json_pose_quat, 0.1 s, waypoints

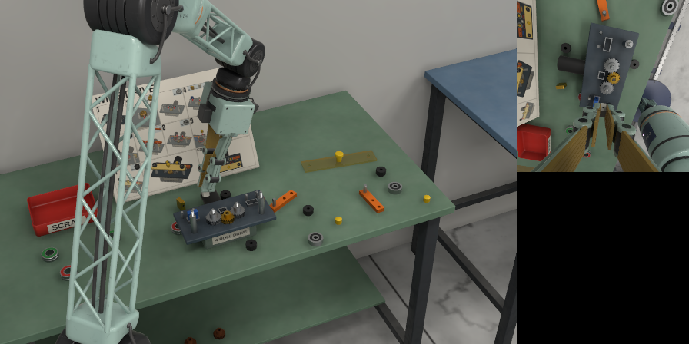R 476 -347 186, -3 31 -95, -100 -7 0, 10. Base. Camera -893 1 1298, 75 -26 -61, -36 -93 -4
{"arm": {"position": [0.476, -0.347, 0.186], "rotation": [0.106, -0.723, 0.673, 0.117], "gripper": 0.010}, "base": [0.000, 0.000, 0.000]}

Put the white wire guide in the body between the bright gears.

{"arm": {"position": [0.492, -0.388, 0.141], "rotation": [0.101, -0.727, 0.670, 0.110], "gripper": 0.000}}
